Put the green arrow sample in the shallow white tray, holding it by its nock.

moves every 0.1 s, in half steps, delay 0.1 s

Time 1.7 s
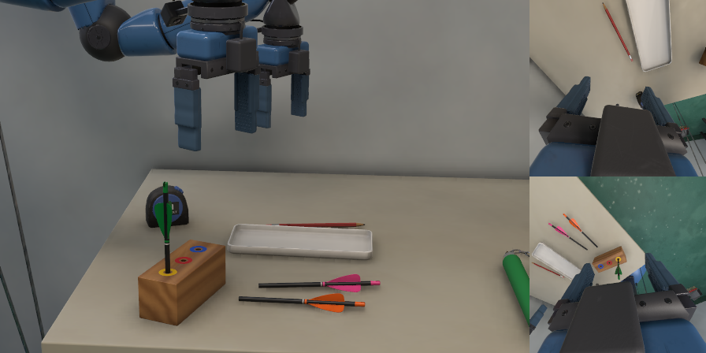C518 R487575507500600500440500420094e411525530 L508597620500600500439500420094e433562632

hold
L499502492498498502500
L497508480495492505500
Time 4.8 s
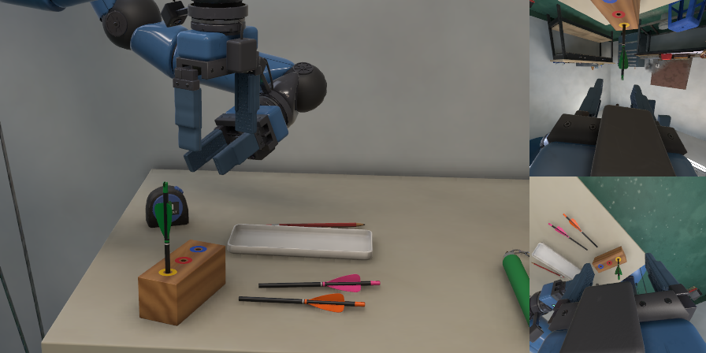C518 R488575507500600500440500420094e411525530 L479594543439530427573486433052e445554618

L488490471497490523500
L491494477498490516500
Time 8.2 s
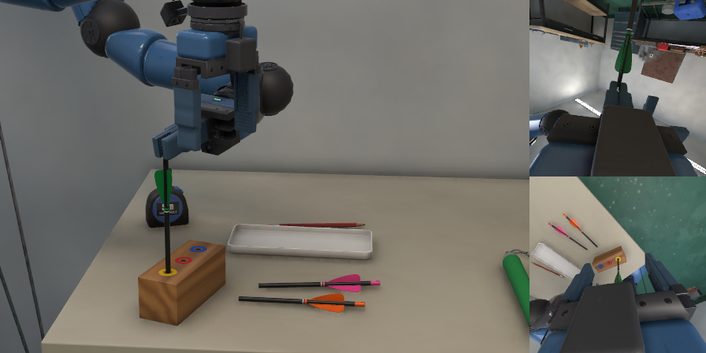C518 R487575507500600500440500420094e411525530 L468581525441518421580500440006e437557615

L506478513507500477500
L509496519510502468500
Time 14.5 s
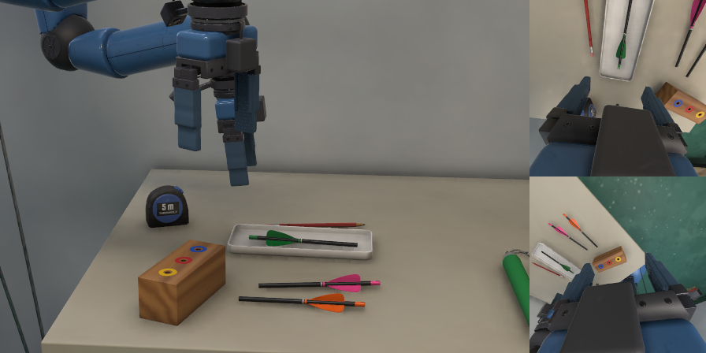C518 R487575507500600500440500420094e411525530 L493612591512599499490500401094e416566630

hold
hold
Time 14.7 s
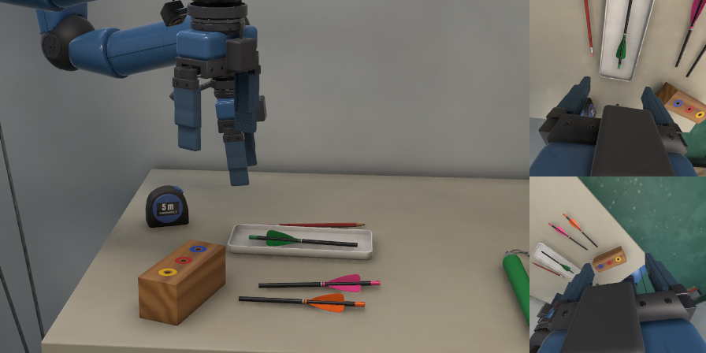C518 R487575507500600500440500420094e411525530 L493613591512599499490500401094e416566630

hold
hold
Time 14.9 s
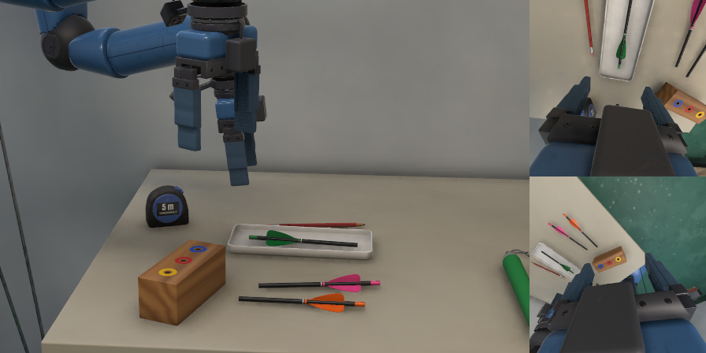C518 R487575507500600500440500420094e411525530 L493613591512599499490500401094e417566630

hold
hold
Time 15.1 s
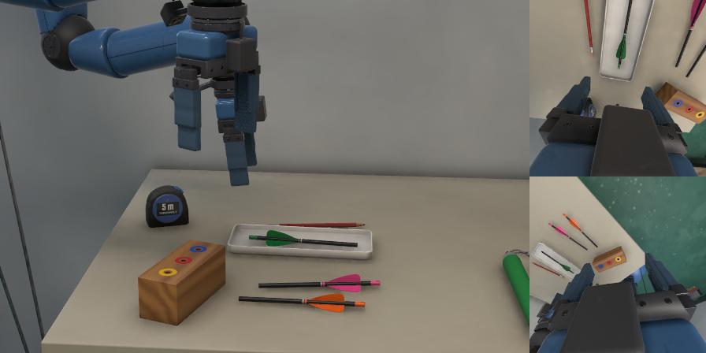C518 R487575507500600500440500420094e411525530 L493613591512599499490500401094e417566630

hold
hold
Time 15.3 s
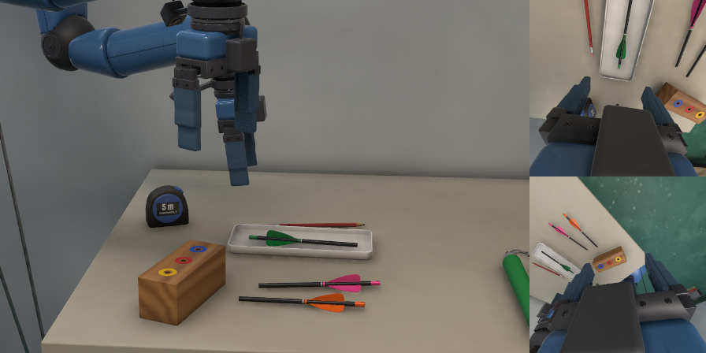C518 R487575507500600500440500420094e411525530 L493613591512599499490500401094e417566630

done
